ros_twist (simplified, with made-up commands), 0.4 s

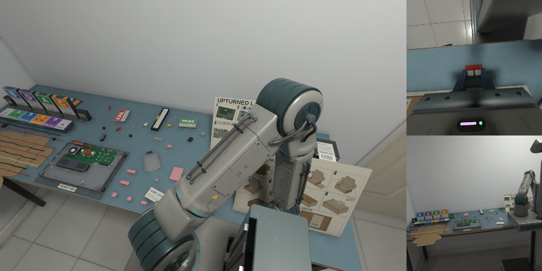R -234 -193 17, 0 0 -100, 100 3 0, 31. Base. Head -74 49. Camera -56 75 816, 18 -64 -75, -96 -27 0

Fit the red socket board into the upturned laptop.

twist: {linear: {x: 0.000, y: 0.000, z: 0.075}, angular: {x: 0.00, y: 0.00, z: 0.00}}
gripper: {position: 0.026}
cmd_vel: {linear: {x: 0.000, y: 0.000}, angular: {z: 0.000}}
head: {pan: 0.00, tilt: 0.00}
